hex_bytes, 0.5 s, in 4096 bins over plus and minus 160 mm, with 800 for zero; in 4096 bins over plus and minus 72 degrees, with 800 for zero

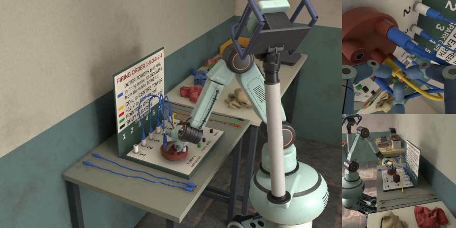R 20 925 1525, -26 55 79, -14 -83 54, 22, tips 0 -20 134, 17 11 133, -15 9 132. Base. Camera 1048, 0 47 89, 100 0 0

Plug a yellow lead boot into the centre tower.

73586E4C68098017F2BCC8007DC7F08358187FD7D481A800800800800
